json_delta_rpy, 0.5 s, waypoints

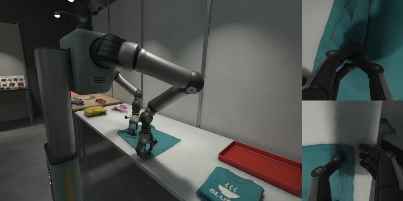R 284 -191 25, 0 0 -100, -100 -1 0, 30, tips 0 -25 145, 23 23 146, 0 23 147, -23 24 146. L 394 97 25, -24 -11 -96, 89 38 -26, 0, tips 0 4 144, 23 8 141, 0 -12 150, -23 8 141. Base. Camera -220 -789 533, 65 72 -22, 74 -67 1

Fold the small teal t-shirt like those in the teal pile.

{"right": {"position": {"x": 0.1, "y": 0.5, "z": -4.6}, "rotation": {"roll": 0.6, "pitch": 0.6, "yaw": -0.4}, "grip": 0.25, "thumb": {"thumb_x": 0.0, "thumb_y": -0.4, "thumb_z": 0.1}, "index": {"index_x": 0.0, "index_y": -0.1, "index_z": 0.1}, "middle": {"middle_x": 0.0, "middle_y": -0.1, "middle_z": 0.1}, "ring": {"ring_x": 0.0, "ring_y": 0.0, "ring_z": 0.1}}, "left": {"position": {"x": 0.5, "y": -0.1, "z": 0.0}, "rotation": {"roll": -0.1, "pitch": -0.2, "yaw": -0.1}, "thumb": {"thumb_x": 0.0, "thumb_y": -20.6, "thumb_z": -12.5}, "index": {"index_x": 0.0, "index_y": 1.0, "index_z": -0.8}, "middle": {"middle_x": 0.0, "middle_y": 22.5, "middle_z": -9.4}, "ring": {"ring_x": 0.0, "ring_y": 0.4, "ring_z": -0.2}}, "base": {"forward": 0.0, "left": -0.5, "turn_left": 0.0}}
